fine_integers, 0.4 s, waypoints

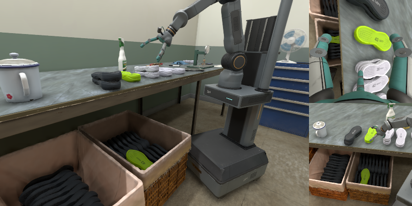R 582 -145 944, 59 -17 -79, -7 -98 17, 142, tips 0 -82 147, 71 41 147, -71 41 146. Camera 991 733 979, -41 -85 -33, -90 43 3
58190,-14526,94437,28137,-182,9248,14210,0,-8165,14665,7083,4081,14652,-7070,4078,14639

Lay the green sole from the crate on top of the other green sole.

58972,-2699,86817,28344,2302,11034,14210,0,-8221,14638,7111,4092,14623,-7068,4156,14656
